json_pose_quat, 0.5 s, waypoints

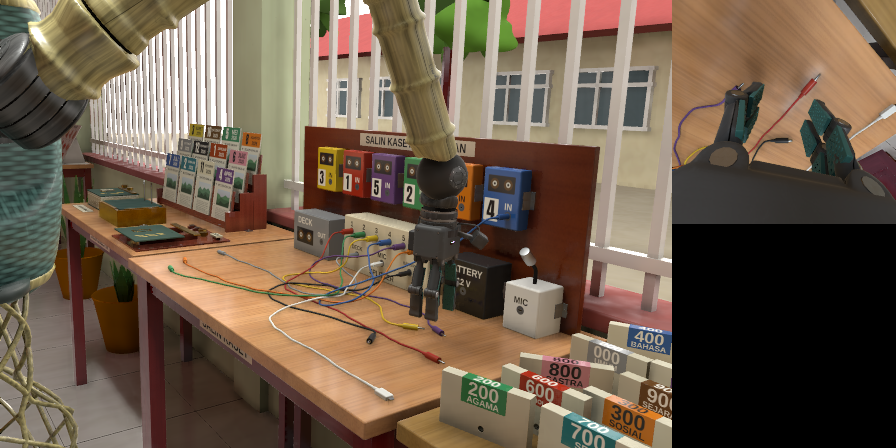R 592 -589 88, 0 1 -100, -99 -10 0, 60. Base. Camera -325 -1123 425, 76 63 -18, 64 -76 3
{"arm": {"position": [0.592, -0.589, 0.088], "rotation": [0.004, -0.742, 0.670, 0.003], "gripper": 0.060}, "base": [0.000, 0.000, 0.000]}

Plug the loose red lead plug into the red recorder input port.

{"arm": {"position": [0.562, -0.591, 0.062], "rotation": [0.002, -0.686, 0.727, 0.004]}, "base": [0.000, 0.000, 0.001]}
